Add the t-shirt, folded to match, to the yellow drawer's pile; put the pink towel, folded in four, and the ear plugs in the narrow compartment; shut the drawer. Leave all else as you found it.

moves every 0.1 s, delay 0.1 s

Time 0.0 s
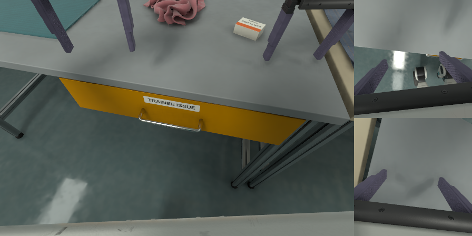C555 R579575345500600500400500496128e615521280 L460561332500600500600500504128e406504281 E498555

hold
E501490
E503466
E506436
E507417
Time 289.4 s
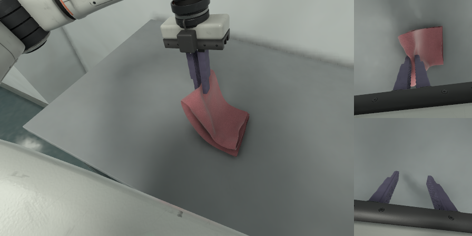C555 R629600267515598515483488598069e633535184 L521583326520598491588478457010e436536320 E520554

L513475492503500505500
L514475492503500505500
L513475492502500505500
L513475492502500504500
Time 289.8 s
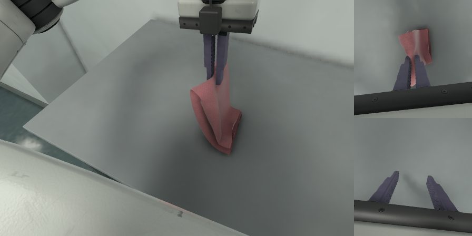C555 R629600267515598515483488598069e633535184 L526572323512599494589487457010e447527320 E520554

L512475491504500504500
L511474491505500503500e517472493
L508474491506499502500e511467491
L505474491506499502500e508471491
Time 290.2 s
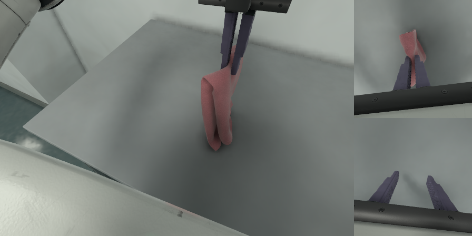C555 R629600267515598515483488598069e633535184 L531560319508600501590494457010e454516317 E520554

L503476491507500501500e505474491
L502478493507500501500e502474490
L501483495505500500500e501481492
L501487496503500500500e501487494
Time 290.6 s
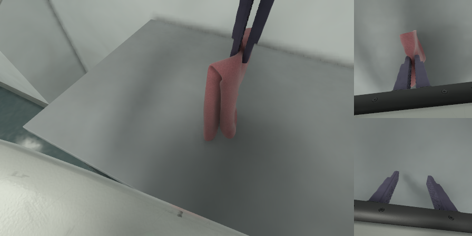C555 R629600267515598515483488598069e633535184 L532551316507599511590499456010e456506313 E520554

L500493498502500500500e501494497
L500497499
hold
hold
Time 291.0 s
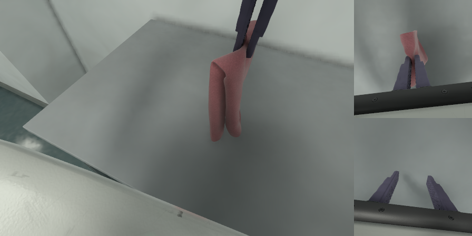C555 R629600267515598515483488598069e633535183 L532549315507599512590499456010e456504312 E520554

hold
hold
hold
hold
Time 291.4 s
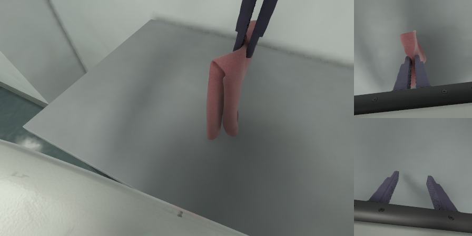C555 R629600267515598515483488598069e633535183 L532549315507599512590499456010e456504312 E520554

hold
hold
hold
hold
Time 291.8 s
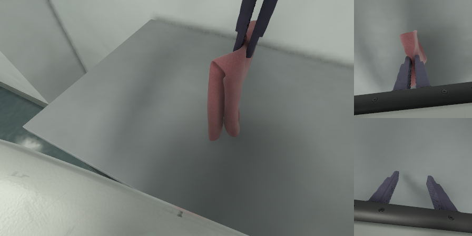C555 R629600267515598515483488598069e633535183 L532549315507599512590499456010e456504312 E520554

hold
hold
hold
hold
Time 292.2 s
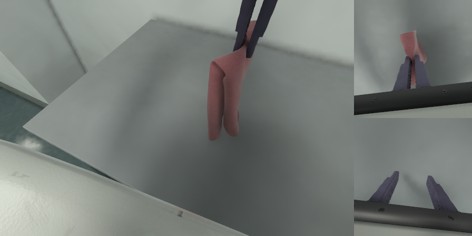C555 R629600267515598515483488598069e633535183 L532549315507599512590499456010e456504312 E520554

hold
hold
hold
hold
